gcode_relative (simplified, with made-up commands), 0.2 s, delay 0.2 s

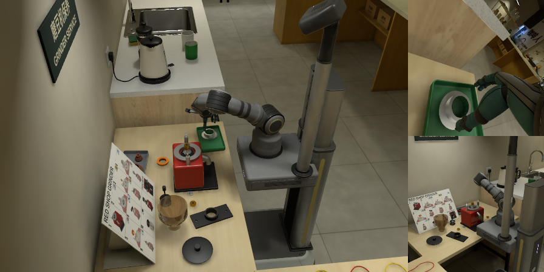R 287 -299 76, 0 0 -100, -61 -79 0, 74, tips 13 -4 104, 20 82 106, 5 82 105. Base. Camera 433 1270 1252, -6 -78 -62, -100 8 -1

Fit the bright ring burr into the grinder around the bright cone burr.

G91 G1 X-0.2 Y0.5 Z-22.1 A-0.4 B0.4 C0.0 S58.7
M100 (thumb) 0.2 3.3 0.1
M100 (index) -0.1 -2.3 0.1
M100 (middle) 0.0 -3.5 0.0
